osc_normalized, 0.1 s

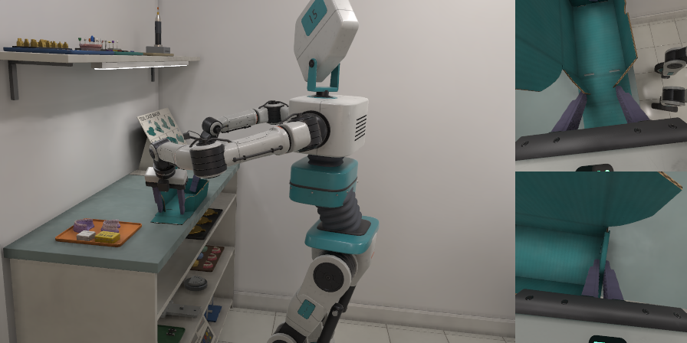R 572 -31 29, 25 8 -97, 29 -96 0, 9. L 508 224 25, 15 -43 -89, -96 -29 -2, 65. Base. Camera -356 1538 547, 38 -90 -24, -92 -40 4

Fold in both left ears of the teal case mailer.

[0.000, 0.000, 0.000, 0.000, 0.000, 0.000, 1.00, 0.008, -0.026, 0.005, 0.034, -0.065, 0.001, 0.14, 0.000, 0.000, 0.000]
